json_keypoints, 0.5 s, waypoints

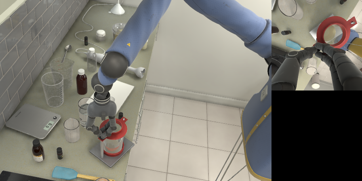R 761 126 1090, -1 1 -100, -92 -38 0, 0, tips 0 -10 176, 15 4 176, -15 4 176. Base. Camera 559 892 2022, 8 -75 -66, -98 -18 8
{"arm": {"points": [761.8, 125.3, 1210.0, 770.3, 129.8, 1089.9, 751.8, 122.2, 1090.0], "thumb": [0.0, -10.0, 175.8], "index": [15.2, 3.8, 176.0], "middle": [-15.2, 4.2, 176.2]}, "base": [0.0, 0.0, 0.000]}

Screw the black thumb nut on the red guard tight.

{"arm": {"points": [761.4, 124.1, 1207.9, 770.6, 123.3, 1087.9, 750.9, 126.6, 1088.0], "thumb": [0.0, -4.7, 173.3], "index": [15.2, 2.4, 175.5], "middle": [-15.2, 2.3, 175.6]}, "base": [-0.2, 0.7, 0.000]}
